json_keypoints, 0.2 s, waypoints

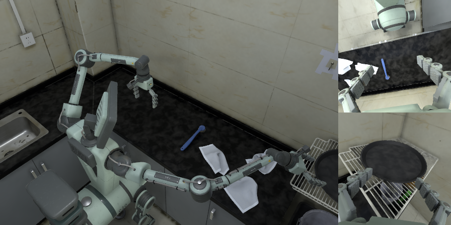R 611 -879 1035, 56 -69 -46, -78 -63 0, 116. L 407 -29 1112, 0 0 -100, 0 100 0, 116. Camera -326 -827 2027, 56 48 -68, 65 -76 -1
{"right": {"points": [544.1, -795.3, 1089.4, 663.8, -836.2, 1034.8, 558.0, -921.0, 1034.5]}, "left": {"points": [406.6, -29.3, 1231.7, 406.7, 38.6, 1111.6, 406.9, -97.4, 1111.8]}}

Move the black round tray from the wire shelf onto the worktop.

{"right": {"points": [554.4, -809.9, 1078.8, 656.8, -861.0, 1018.7, 581.8, -921.0, 1018.7]}, "left": {"points": [406.9, -29.0, 1231.6, 406.9, 38.8, 1111.5, 407.1, -97.2, 1111.7]}}
